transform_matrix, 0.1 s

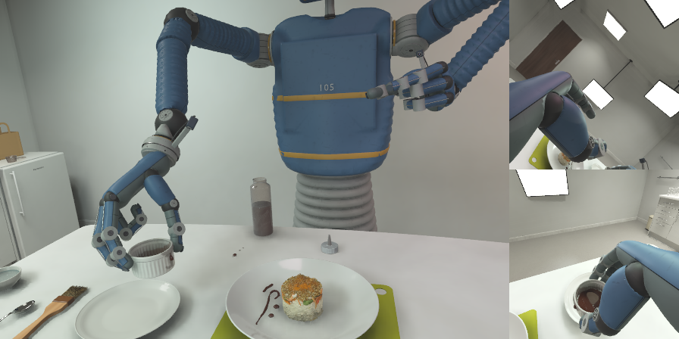R 968 -256 116, 31 40 -86, 79 -62 -1, 80, tips 26 20 198, 41 126 199, 11 125 200, -18 69 90. L 602 199 393, 54 -83 -11, -83 -51 -21, 35, tips 27 -33 198, 27 -117 200, 11 -70 120, -18 -65 107. Camera 1528 185 447, -91 -33 -25, -32 95 -7
right matrix: 0.539 0.785 0.305 0.968 0.674 -0.619 0.403 -0.256 0.506 -0.012 -0.863 0.116; gripper: 0.080; thumb: 0.026 0.020 0.198; index: 0.041 0.126 0.199; middle: 0.011 0.125 0.200; ring: -0.018 0.069 0.090
left matrix: -0.121 -0.831 0.543 0.602 -0.206 -0.514 -0.833 0.199 0.971 -0.212 -0.109 0.393; gripper: 0.035; thumb: 0.027 -0.033 0.198; index: 0.027 -0.117 0.200; middle: 0.011 -0.070 0.120; ring: -0.018 -0.065 0.107

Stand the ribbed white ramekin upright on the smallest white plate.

right matrix: 0.653 0.657 0.378 0.995 0.569 -0.754 0.329 -0.266 0.501 0.000 -0.866 0.104; gripper: 0.065; thumb: 0.028 0.038 0.197; index: 0.041 0.118 0.199; middle: 0.010 0.116 0.198
left matrix: -0.123 -0.831 0.542 0.602 -0.206 -0.513 -0.833 0.200 0.971 -0.214 -0.109 0.393; gripper: 0.034; thumb: 0.026 -0.032 0.198; index: 0.027 -0.116 0.200; middle: 0.011 -0.070 0.119; ring: -0.018 -0.065 0.106
